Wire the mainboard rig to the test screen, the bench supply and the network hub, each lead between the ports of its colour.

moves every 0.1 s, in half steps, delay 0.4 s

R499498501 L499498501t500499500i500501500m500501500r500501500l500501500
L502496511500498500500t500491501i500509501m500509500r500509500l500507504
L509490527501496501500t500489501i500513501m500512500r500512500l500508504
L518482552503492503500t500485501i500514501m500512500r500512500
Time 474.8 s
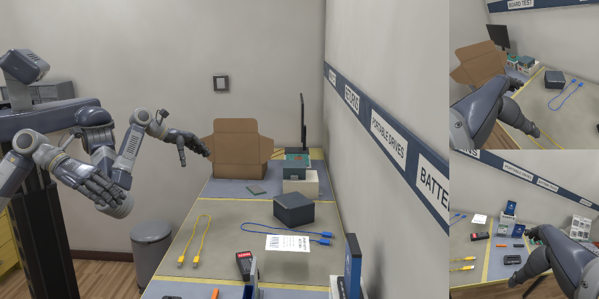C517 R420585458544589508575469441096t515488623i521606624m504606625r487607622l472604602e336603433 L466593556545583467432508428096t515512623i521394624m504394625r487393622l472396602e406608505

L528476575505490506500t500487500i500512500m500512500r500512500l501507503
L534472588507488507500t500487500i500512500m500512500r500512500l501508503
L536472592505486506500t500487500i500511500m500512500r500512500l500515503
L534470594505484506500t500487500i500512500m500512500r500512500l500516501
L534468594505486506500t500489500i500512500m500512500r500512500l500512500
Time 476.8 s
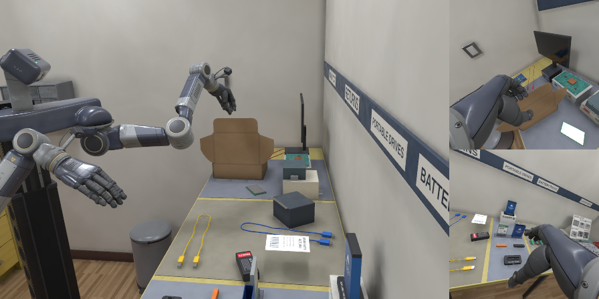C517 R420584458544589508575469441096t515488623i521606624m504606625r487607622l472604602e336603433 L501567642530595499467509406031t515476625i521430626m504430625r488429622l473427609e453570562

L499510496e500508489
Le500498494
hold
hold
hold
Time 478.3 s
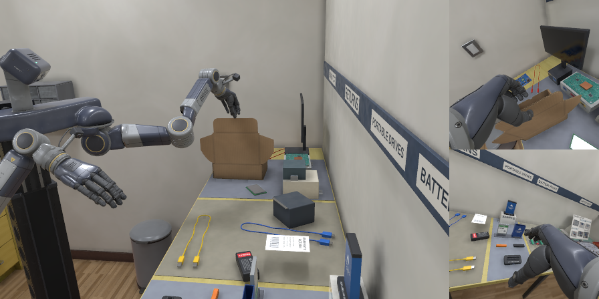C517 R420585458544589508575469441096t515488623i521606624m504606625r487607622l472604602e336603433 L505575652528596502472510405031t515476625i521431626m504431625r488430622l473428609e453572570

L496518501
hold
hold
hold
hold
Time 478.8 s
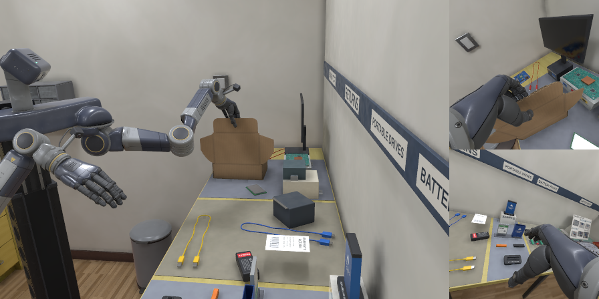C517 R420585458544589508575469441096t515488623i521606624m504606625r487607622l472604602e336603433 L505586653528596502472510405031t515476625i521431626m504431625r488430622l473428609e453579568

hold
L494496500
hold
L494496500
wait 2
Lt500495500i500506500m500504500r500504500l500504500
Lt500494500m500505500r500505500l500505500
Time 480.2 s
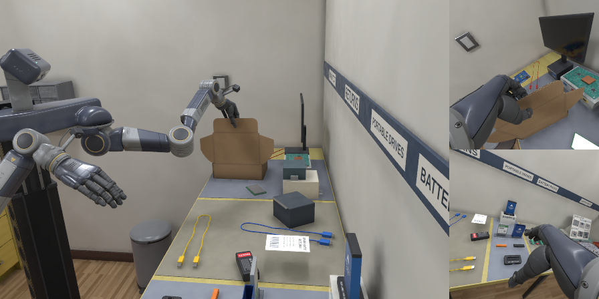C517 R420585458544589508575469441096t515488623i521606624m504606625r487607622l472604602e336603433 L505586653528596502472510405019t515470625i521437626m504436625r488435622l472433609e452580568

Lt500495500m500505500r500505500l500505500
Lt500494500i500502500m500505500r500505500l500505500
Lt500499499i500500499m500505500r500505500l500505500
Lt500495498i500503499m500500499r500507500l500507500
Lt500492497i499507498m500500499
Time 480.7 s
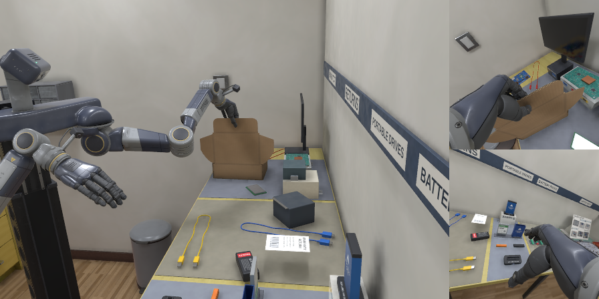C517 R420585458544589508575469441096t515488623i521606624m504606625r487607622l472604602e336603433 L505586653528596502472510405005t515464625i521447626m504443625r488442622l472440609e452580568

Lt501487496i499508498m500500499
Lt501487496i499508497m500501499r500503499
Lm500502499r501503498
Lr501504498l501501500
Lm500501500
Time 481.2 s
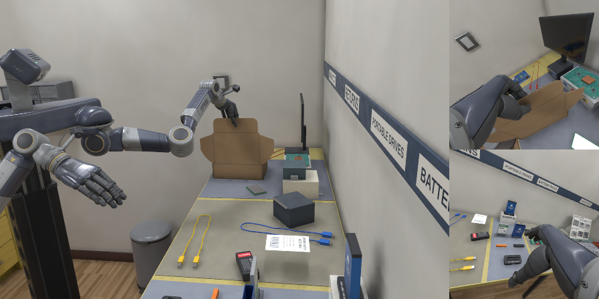C517 R420585458544589508575469441096t515488623i521606624m504606625r487607622l472604602e336603432 L505586653528596502472510405001t515463625i521447626m504447625r487450622l472449609e452580568

Lr500502499
L496498501
L487494501
L476490503
L459490502
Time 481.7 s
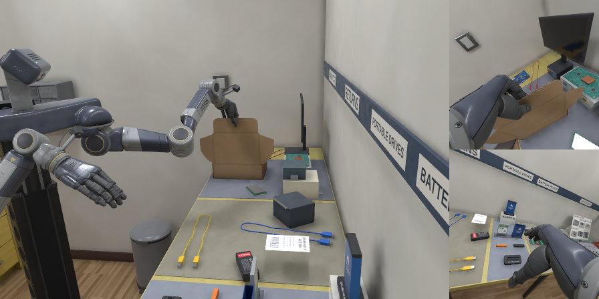C517 R420585458544589508575469441096t515488623i521606624m504606625r487607622l472604602e336603433 L505586653528596502472510405000t516462625i521448626m504448624r487450622l472450610e452580568

L442494502
L435496497
L434498493
L437498484
L440498473e498508472
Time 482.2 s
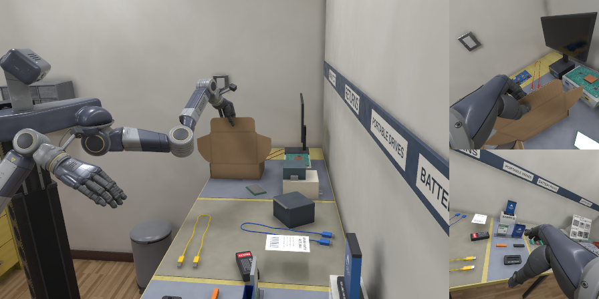C517 R420585458544589508575469441096t515488623i521606624m504606625r487607622l472604602e336603433 L500585653528596502472510405000t516462625i521448626m504448624r487450622l472450610e452580567

L446498462e497508462
L452498454e496508460
L461496449
L468498445
L474498439
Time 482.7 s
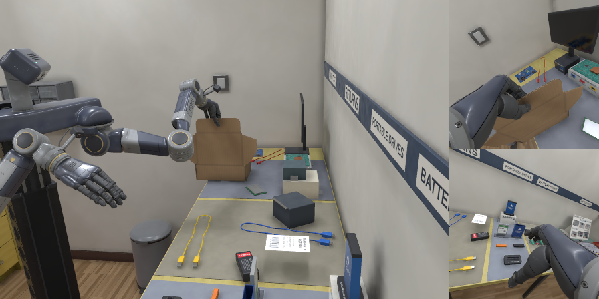C517 R420585458544589508575469441096t515488623i521606624m504606625r487607622l472604602e336603432 L483585650528596502472510405000t516461625i521447626m504448624r487450622l472450610e452583562

L479498438500502500500
L481498438
L484498438
L486498437
L487498436499502501500
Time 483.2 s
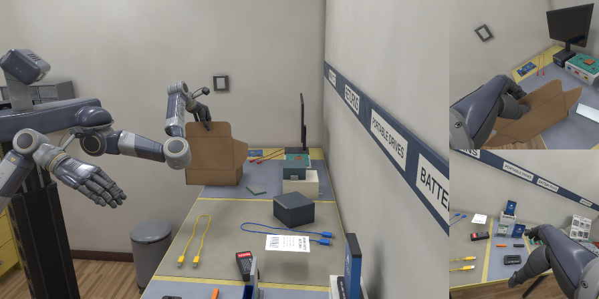C517 R420585458544589508575469441096t515488623i521606624m504606625r487607622l472604602e336603432 L474585635528596502472510405000t516461625i521447626m504448624r487450622l473451610e450586550

L489498437
L489500437
L489500437
L491500437t500489496i499509497m500501499r501503499e468516453
L491500437500502500500
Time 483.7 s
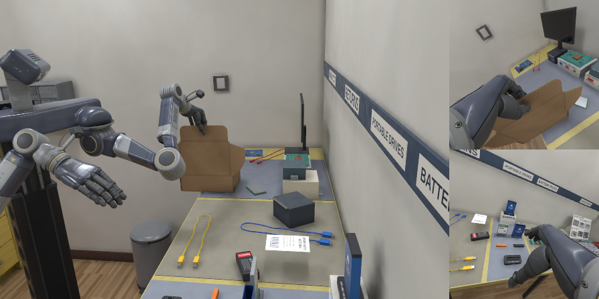C517 R420585458544589508575469441096t515488623i521606624m504606625r487607622l472604602e336603432 L470585617528596502471511405000t516461625i521447626m504448624r487450622l473451610e445591537

L490500436
L490498436
L491500437e458508457
L493500439499502501500e453500448
L493500442e455504457
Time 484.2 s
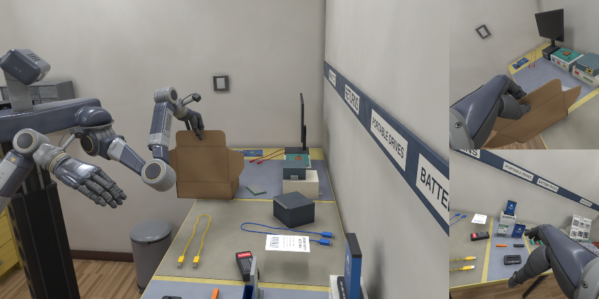C517 R420585458544589508575469441096t515488623i521606624m504606625r487607622l472604602e336603433 L468585600528596502470511405000t516462625i521447626m504448624r487451622l473451610e437597525

L492500456e467510473
L493500471
L496498487
hold
hold
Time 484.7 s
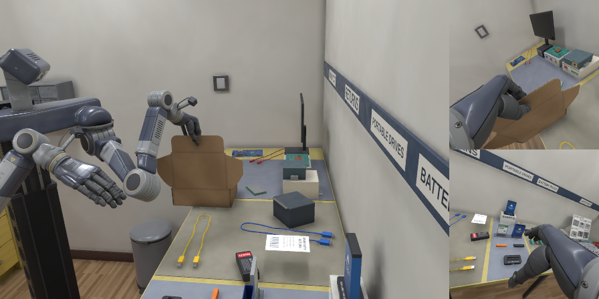C517 R420585458544589508575469441096t515488623i521606624m504606625r487607622l472604602e336603433 L466586582528596501469510405000t516462625i520447626m504448624r488451622l473451610e425600513

hold
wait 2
L499500501
hold
L499500501
hold
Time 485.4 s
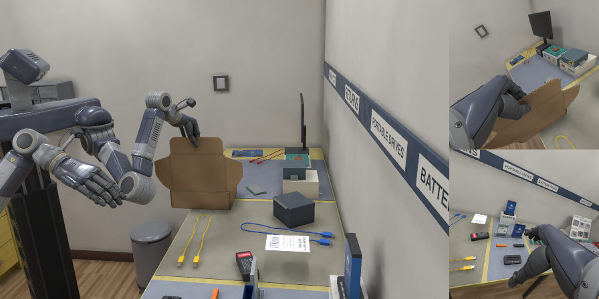C517 R420585458544589508575469441096t515488623i521606624m504606625r487607622l472604602e336603433 L466586578527596501469510405000t516462625i520447626m504448624r488451622l473451610e423600512

hold
Lt499491497i500507497r500501500
Lt500497499i500502499
Lt500501500i500499500m500499500r500499500l500499500
Lt500502500i500498500m500497500r500498500l500497500
Lt500503500i500497500m500496500r500496500l500496500
Lt500504500i500496500m500495500r500495500l500495500
Lt500511500i500486500m500488501r500484500l500485500
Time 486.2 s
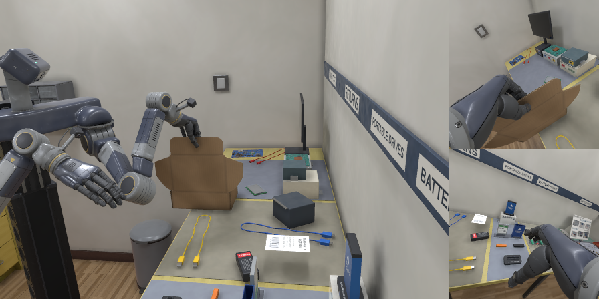C517 R420585458544589508575469441096t515488623i521606624m504606625r487607622l472604602e336603433 L466586578527596501469510405000t515462625i521447626m504448624r487451622l473451610e423601512

Li500486500m500488502l500483500
Lm500490501r500490499
Li500496500r500493500l500492500
Lm500498500r500496500
hold
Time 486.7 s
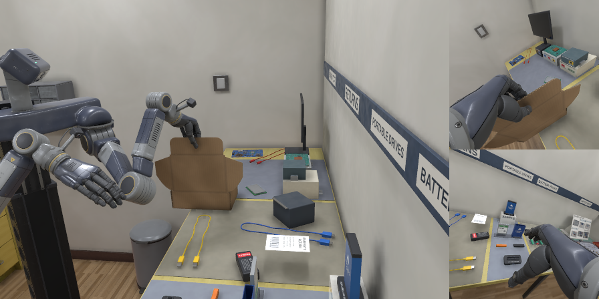C517 R420585458544589508575469441096t515488623i521606624m504606625r487607622l472604602e336603433 L466586578527596501469510405012t515468625i521441626m504441624r487444622l472444610e423601512

hold
hold
hold
hold
hold
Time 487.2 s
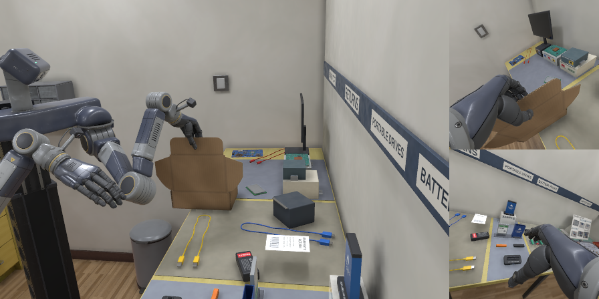C517 R420585458544589508575469441096t515488623i521606624m504606625r487607622l472604602e336603433 L466586578527596501469510405029t515475625i521431626m504431625r487431622l472429610e423601512

L497494500
L497490500
L497480503e500476489
L497470503e497458479
L497454500e505446485
L497440503
L498434521
L500440541
L500464562
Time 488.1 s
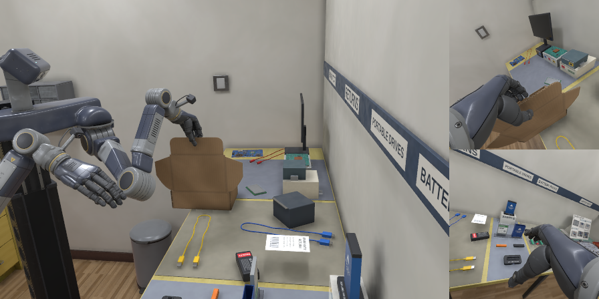C517 R420585458544589508575469441096t515488623i521606624m504606625r487607622l472604602e336603433 L466582578527596501469510405029t516475625i521431626m504431625r487431622l472429610e423595509

L498488575
L499498564
L498500540
L496500517
L496498504501500499500
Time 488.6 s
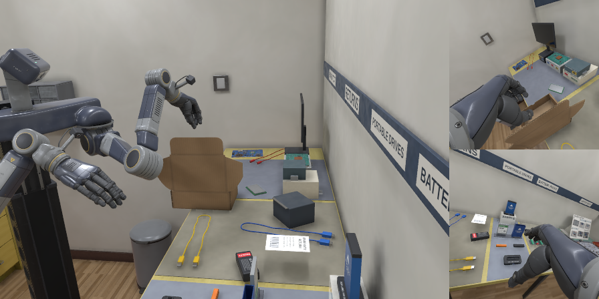C517 R420585458544589509575469441096t515488623i521606624m504606625r487607622l472604602e336603433 L466567588527596501469510405029t516475625i521431626m504431625r487431622l472429610e434577515

L497498500
hold
L497498500
R497490503e500492500 L497490500e496490496
R497474500e500478500 L497474500e496474496
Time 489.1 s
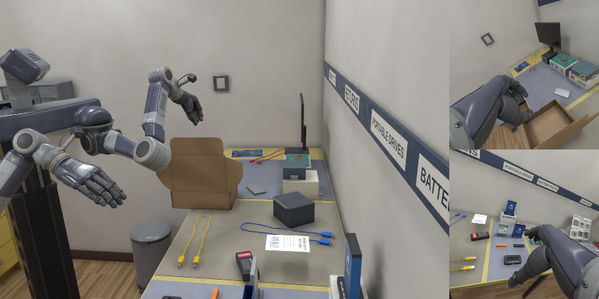C517 R420585458544589508575469441096t515488623i521606624m504606625r487607622l472604602e336603433 L467567596527596501469510405029t516475625i521431626m504431625r487431622l472428610e436575518

R497460500e500464500 L496460501e499462499
R496450501e503454500 L496450501e500454500
R496446501e504450499 L496446501e501452501
R497454500e501456499 L496454501e500458500
R499462501e500462500 L499460501e499464499
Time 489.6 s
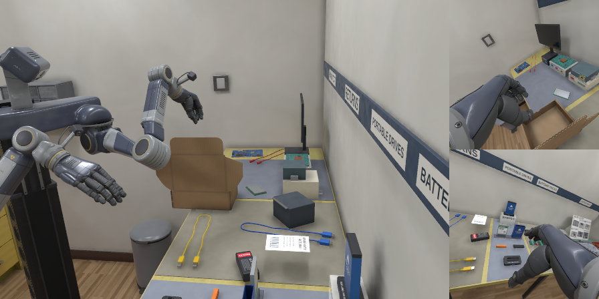C517 R420581458544589508575469441096t515488623i521606624m504606625r487607622l472604602e336598433 L467563596528596501469510406029t516475625i521431626m504431625r487431622l472428610e436570518

R497464500e499464501 L499462499e499466499
R497460500e499464501 L497462500e499464499
R497466500e496466501 L496466501e497468497
R496480501e493478501 L496480501e496480496
hold
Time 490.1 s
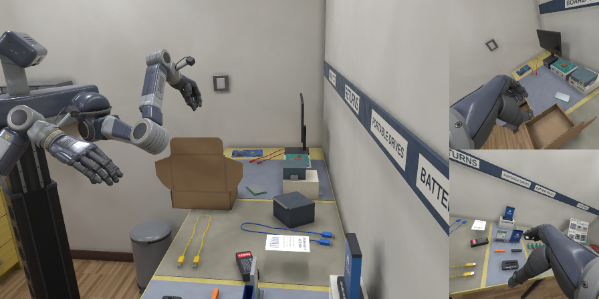C517 R420569458544589508575469441096t515488623i521606624m504606625r487607622l472604602e337588432 L467552596527596501469510405029t516475625i521431626m504431625r487431622l472428610e436560518

hold
hold
hold
hold
B500502501
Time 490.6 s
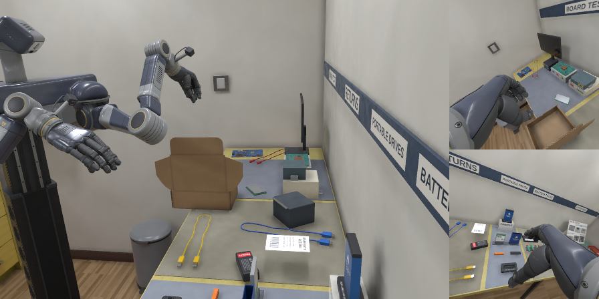C517 R420562458544589508575469441096t515488623i521606624m504606625r487607622l472604602e336581433 L466545596528596501469510405029t516475625i521431626m504431625r487431622l472428610e436553518

B500507503
B499515507
B499523511
B498530515
B498537518
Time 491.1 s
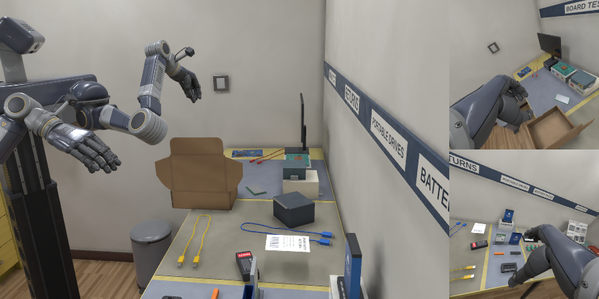C517 R420562458544589509575469442096t515488623i521606624m504606625r487607622l472604602e337581433 L467545596528596502469510405029t516475625i521431626m504431625r487431622l472428610e437553519

B497544521
B497549523
B497553526
B497556528
B496559529
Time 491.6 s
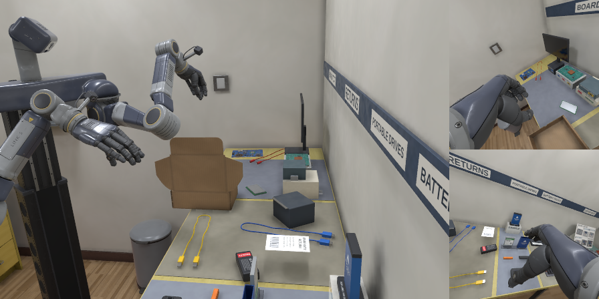C517 R433562473544589511577469445096t515488623i521606624m504606625r487607622l472604602e351581444 L473545612528596503474511404029t516475625i521431626m504431625r487431622l472428610e446553533

B495561529
B495563530
B496563531
R497498503 B496562530
B496559529
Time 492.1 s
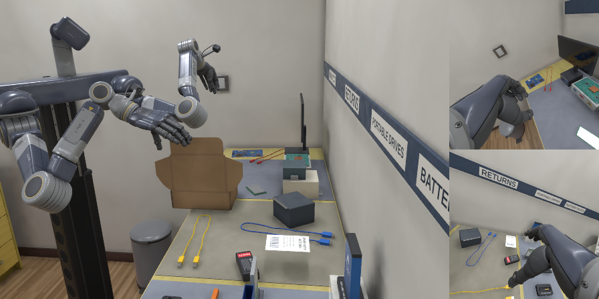C517 R460562507542589515583469453096t515488623i521606624m504606625r487607622l472604602e381581469 L485545650527596506483510402029t516475625i521431626m504431625r487431622l472428610e467553568

B496556527
B497552525
B497548523
B498542521
B498536518
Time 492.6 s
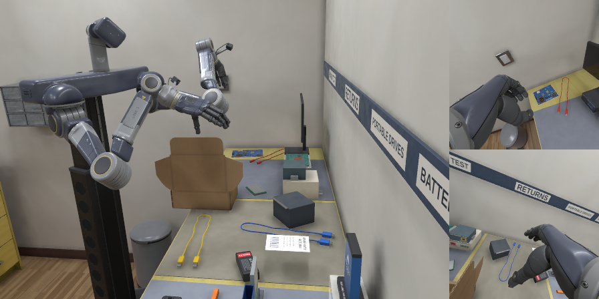C517 R486562550540589520588469463096t515488623i521606624m504606625r487607622l472604602e411581503 L495545695526596508495510401029t516475625i521431626m504431625r487431622l472428610e485553611

B498530514
B499523511
B500514507
B500506503
hold
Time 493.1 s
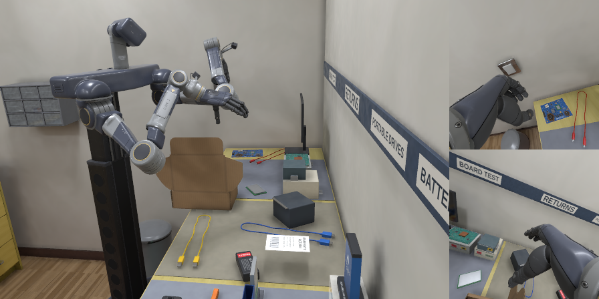C517 R502562585538589523591469471096t515488623i521606624m504606625r487607622l472604602e433581532 L498545730525596511504510401029t516475625i521431626m504431625r487431622l472428610e496553647

hold
hold
hold
hold
hold
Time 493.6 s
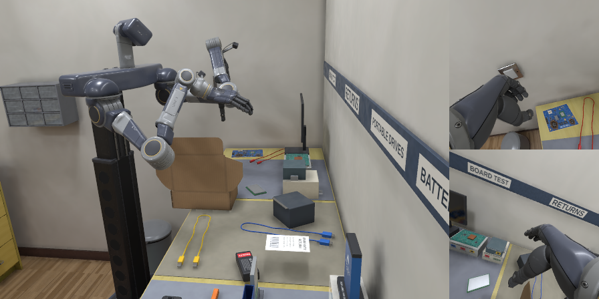C517 R505562591538589524591469473096t515488623i521606624m504606625r487607622l472604602e436581536 L498545737525596511506510401029t516475625i521431626m504431625r487431622l472428610e498553652

hold
hold
hold
Lt499502500i500497500m500501499
Lt499511502i499487502m500512492r500508496l501503499
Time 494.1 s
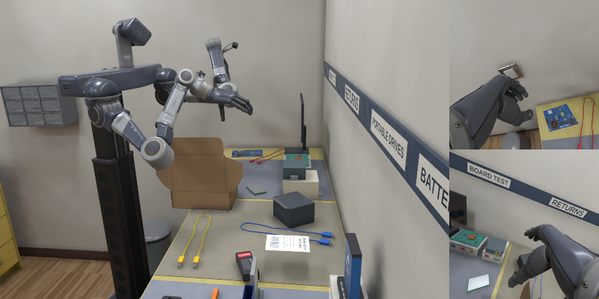C517 R505562592538589524591469473096t515488623i521606624m504606625r487607622l472604602e436581537 L498545737525596511506510401029t516475625i521431626m504431625r487431622l472428610e498553652

Lt499524501i496474501m501522475r501520482l504518493
Lt500532499i495470498m502521461r502529462l507532474
Lt501527497i496477496m502514463r503522455l506529457
Lm501504477r501509463l502514459
Li499494498m501501489l500502478
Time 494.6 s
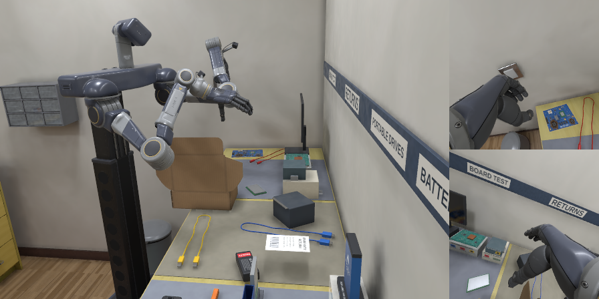C517 R505562591538589524591469473096t515488623i521606624m504606625r487607622l472604602e436581537 L498545736525596511506510401036t515481626i520423627m504438620r487435620l473430609e498553652

Lm500500494r500498494l500498492
Lt499498501i499502501m500500496r500499498l500499497
L499506499500504500500t500489501i500510501
L503516494499512499500t500484500i500511501
L509528489499522499500t500487501i500513498
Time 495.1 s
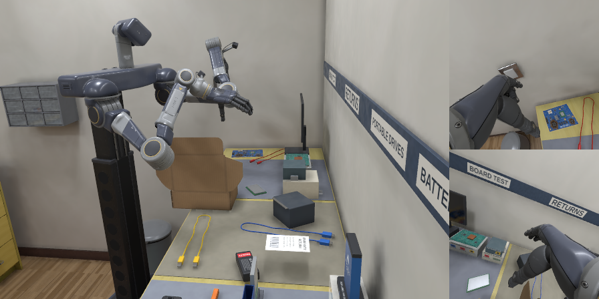C517 R505562591538589524591469473096t515488623i521606624m504606625r487607622l472604602e436581537 L498545736525596511506510401071t516512623i516395624m506457577r490461568l478462563e498553652

L512538486499530499500i500513490
L515544486499534499500i500515483
L515546486497536497500t500501497i501511485
L515548486496536498500t500497494i501510491
L515546486497536500500t500491488i501510498
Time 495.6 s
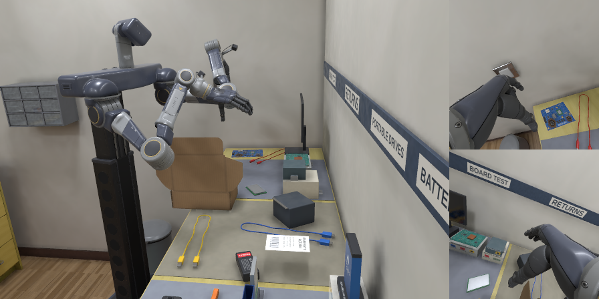C517 R505562591538589524591469473096t515488623i521606624m504606625r487607622l472604602e436581537 L499549735526596508497510401052t515499625i515407625m506457574r490460566l478461560e497554651

L518544487499536499500t500488483i501510500
L518544487497536497500t501489486i501505500
L515546486496536498500t501491492i500503500e503500500
L515546486496534498500t501491498e503500503
L515544486497534497500t500496500e502502511
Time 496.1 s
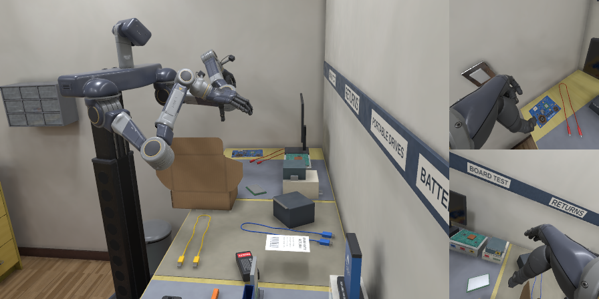C517 R505562591538589524591469473096t515488623i521606624m504606625r487607622l472604602e436581537 L505563730528596495460507409032t515490617i517429608m506457574r490460566l478461560e496556648

L516546485499536499500t500498499i501505498m500500498r500500498l501500498e502506514
L518548487497536500500t501498500i500501500m500499500r500500499l501500500
L518548487497536500500t501496500m500500501
L519546485497536500500t501496500m500500501r500500501
L518546484497536500500t500497499i500503499l500500499
